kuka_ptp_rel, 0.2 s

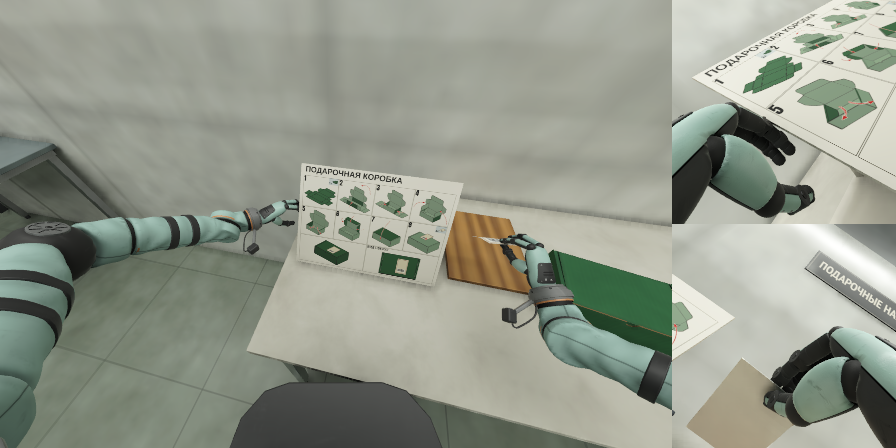R joints -12 79 -25 119 85 60 -47, 435 -397 991, 90 9 -43, 43 -7 90, 0, tips 13 34 103, 18 43 104, 4 43 105. L joints 70 52 -96 75 45 33 20, 599 122 910, 38 -54 -75, -43 61 -67, 31, tips 12 -17 104, 18 -61 105, 4 -61 105. Torso joints 282. Base. Head 0 43. Camera 119 -1 1409, 67 0 -74, 0 -100 0

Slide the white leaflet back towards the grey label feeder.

R: PTP_REL {A1 0.00, A2 0.00, A3 0.00, A4 0.04, A5 0.03, A6 0.00, A7 -0.06}
L: PTP_REL {A1 0.26, A2 0.72, A3 -0.81, A4 -0.44, A5 -1.11, A6 1.40, A7 0.83}
L: GRIP(30.9)
